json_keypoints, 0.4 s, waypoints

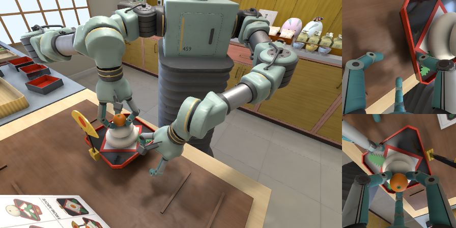R 413 -292 160, 0 0 -100, -23 -97 0, 37, tips 0 -26 145, 21 14 146, -25 15 145. L 482 -188 68, -24 -40 -88, -46 -76 47, 78, tips 0 47 146, 41 -24 146, -40 -23 147. Base. Camera 816 -183 515, -77 10 -63, 8 100 5
{"right": {"points": [412.2, -291.8, 280.3, 419.4, -264.2, 160.3, 406.1, -319.6, 160.3], "thumb": [0.0, -25.7, 144.8], "index": [20.6, 13.6, 145.5], "middle": [-25.0, 15.0, 145.3]}, "left": {"points": [510.6, -139.5, 174.2, 459.4, -225.2, 91.4, 504.0, -151.1, 45.3], "thumb": [0.0, 47.2, 146.4], "index": [40.8, -23.7, 146.4], "middle": [-40.5, -23.3, 146.7]}, "base": [0.0, 0.0, 0.000]}

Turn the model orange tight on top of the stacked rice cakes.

{"right": {"points": [409.9, -290.9, 285.8, 418.9, -255.8, 165.8, 402.1, -326.0, 165.7], "thumb": [0.0, -32.6, 145.3], "index": [30.1, 18.1, 146.6], "middle": [-30.0, 17.2, 145.8]}, "left": {"points": [508.1, -140.1, 182.8, 457.5, -225.1, 99.3, 501.5, -151.6, 54.0], "thumb": [0.0, 44.8, 145.8], "index": [41.0, -23.6, 146.4], "middle": [-40.8, -23.5, 146.7]}, "base": [0.0, 0.1, 0.000]}
